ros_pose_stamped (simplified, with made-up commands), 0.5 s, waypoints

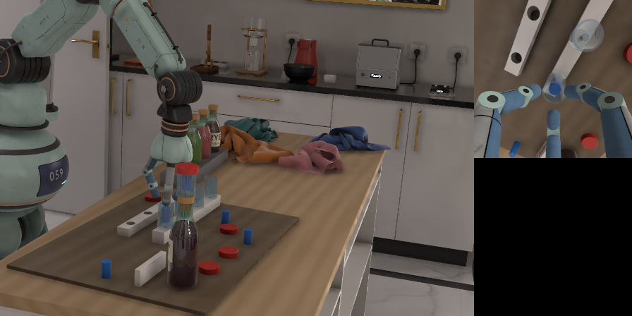R 506 -219 113, -11 5 -99, 99 -13 -11, 35, tips 0 -26 146, 21 13 146, -21 13 146. Base. Camera 1070 -1643 604, -26 93 -25, 96 29 6
pose: {position: {x: 0.5062, y: -0.2190, z: 0.1131}, orientation: {x: -0.751, y: -0.658, z: 0.023, w: 0.055}}
gripper: {position: 0.0348}
thumb: {thumb_x: 0.0000, thumb_y: -0.0263, thumb_z: 0.1464}
index: {index_x: 0.0213, index_y: 0.0128, index_z: 0.1460}
middle: {middle_x: -0.0214, middle_y: 0.0130, middle_z: 0.1456}
base: {forward: 0.0000, left: 0.0000, turn_left: 0.000}

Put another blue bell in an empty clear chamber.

pose: {position: {x: 0.4911, y: -0.3722, z: 0.0943}, orientation: {x: -0.751, y: -0.659, z: 0.012, w: 0.021}}
gripper: {position: 0.0609}
thumb: {thumb_x: 0.0000, thumb_y: -0.0391, thumb_z: 0.1460}
index: {index_x: 0.0337, index_y: 0.0199, index_z: 0.1457}
middle: {middle_x: -0.0337, middle_y: 0.0191, middle_z: 0.1463}
